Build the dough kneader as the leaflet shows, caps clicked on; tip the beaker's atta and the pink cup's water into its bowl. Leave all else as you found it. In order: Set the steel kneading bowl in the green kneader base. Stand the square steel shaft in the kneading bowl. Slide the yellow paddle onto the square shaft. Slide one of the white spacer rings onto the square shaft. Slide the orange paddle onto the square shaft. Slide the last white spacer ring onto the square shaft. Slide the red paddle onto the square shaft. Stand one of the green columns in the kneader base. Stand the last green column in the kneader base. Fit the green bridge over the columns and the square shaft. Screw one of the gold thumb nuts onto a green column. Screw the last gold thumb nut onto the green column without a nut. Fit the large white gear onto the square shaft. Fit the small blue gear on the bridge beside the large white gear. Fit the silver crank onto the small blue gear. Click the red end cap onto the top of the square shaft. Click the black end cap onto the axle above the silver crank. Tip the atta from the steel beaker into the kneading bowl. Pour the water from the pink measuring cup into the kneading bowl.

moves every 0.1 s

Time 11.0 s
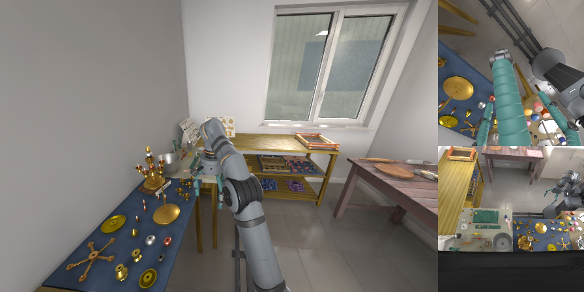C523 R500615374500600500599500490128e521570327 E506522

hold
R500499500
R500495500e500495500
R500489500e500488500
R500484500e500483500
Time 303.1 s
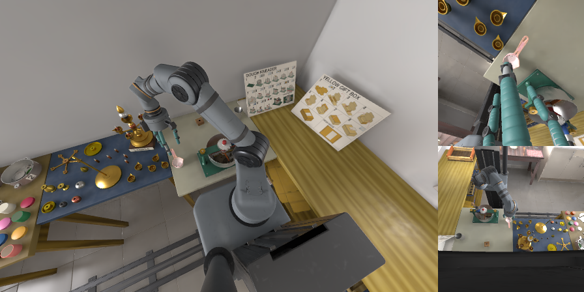C558 R444660344509597478480524595078e485565336 E478558

hold
hold
hold
hold
hold
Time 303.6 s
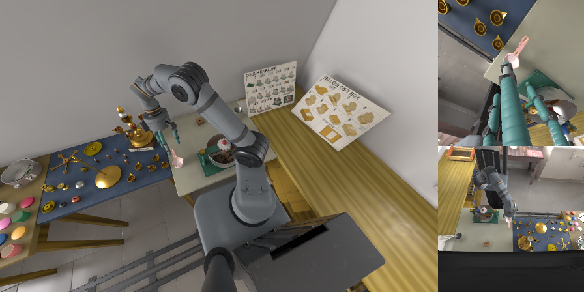C558 R444660344509597478480524595078e485565336 E478558

hold
hold
hold
hold
hold
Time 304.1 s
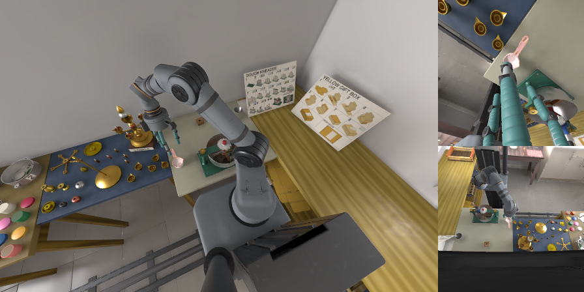C558 R444660344509597478480524595078e485565336 E478558

hold
hold
hold
hold
hold
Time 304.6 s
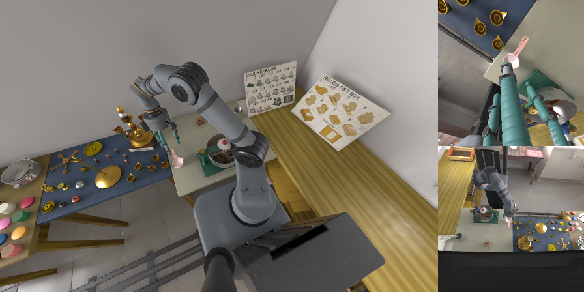C558 R444660344509597478480524595078e485565336 E478558

hold
hold
hold
hold
hold
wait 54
done
